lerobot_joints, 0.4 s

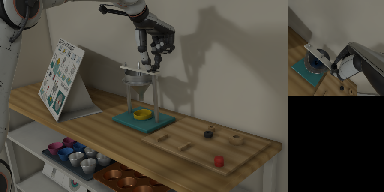R joints -37 22 75 -20 53 -5, 631 438 233, 1 0 -100, 86 51 1, 12, tips 21 43 177, 22 90 178, 9 63 99, -14 59 89, -30 57 80. Torso joints 490. Camera 171 -675 539, 33 88 -33, 92 -37 -8
{"j1.pos": -37.0, "j2.pos": 21.9, "j3.pos": 74.9, "j4.pos": -19.8, "j5.pos": 53.5, "j6.pos": -5.5, "grip.pos": 9, "thumb_x.pos": 21.1, "thumb_y.pos": 43.2, "thumb_z.pos": 177.0, "index_x.pos": 21.7, "index_y.pos": 89.8, "index_z.pos": 178.3, "middle_x.pos": 9.1, "middle_y.pos": 63.1, "middle_z.pos": 99.3, "ring_x.pos": -13.8, "ring_y.pos": 59.1, "ring_z.pos": 88.7, "little_x.pos": -30.2, "little_y.pos": 57.4, "little_z.pos": 80.4, "t1.pos": 489.9}

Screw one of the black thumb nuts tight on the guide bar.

{"j1.pos": -37.1, "j2.pos": 21.9, "j3.pos": 74.8, "j4.pos": -19.8, "j5.pos": 53.7, "j6.pos": -5.5, "grip.pos": 11, "thumb_x.pos": 6.3, "thumb_y.pos": 42.6, "thumb_z.pos": 176.9, "index_x.pos": 35.7, "index_y.pos": 90.1, "index_z.pos": 178.2, "middle_x.pos": 9.0, "middle_y.pos": 63.0, "middle_z.pos": 99.1, "ring_x.pos": -13.9, "ring_y.pos": 59.0, "ring_z.pos": 88.8, "little_x.pos": -30.0, "little_y.pos": 57.5, "little_z.pos": 80.0, "t1.pos": 489.9}
